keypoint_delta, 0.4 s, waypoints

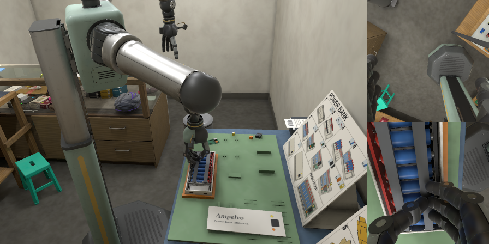R 4 685 900, -1 100 1, -99 -2 15, 0, tips 0 -8 144, 23 6 146, 0 6 146, -23 6 146. L -90 433 1478, 0 100 0, 34 0 -94, 126, tips 0 76 145, 23 -74 147, 0 -74 147, -23 -74 147. Base. Camera 735, -3 50 87, 100 7 0

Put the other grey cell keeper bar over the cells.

R500507500501499500501499500t500517491i500491496m500491496r500491496 L500500500 B500500500
